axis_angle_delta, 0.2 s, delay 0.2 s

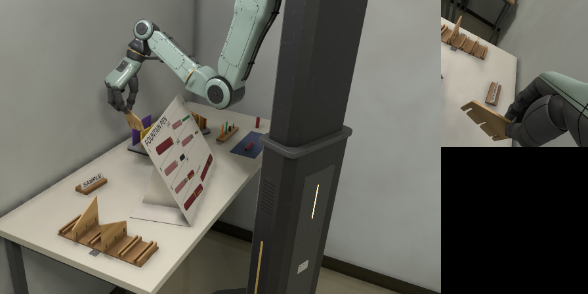R 492 192 241, 8 -14 -99, -3 99 -14, 0, tips 19 46 148, 30 64 150, 7 64 149, -14 51 68. Base. Camera -762 905 817, 66 -61 -45, -65 -75 6

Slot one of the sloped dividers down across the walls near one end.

position: 6.6 -6.6 -0.6; rotation: 0.47 -0.31 0.83 17.3; thumb: 0.4 3.1 -1.5; index: -0.3 -1.7 -0.7; middle: 0.0 -1.6 -0.8; ring: 0.0 0.0 0.0
base: 0.0 0.0 0.0
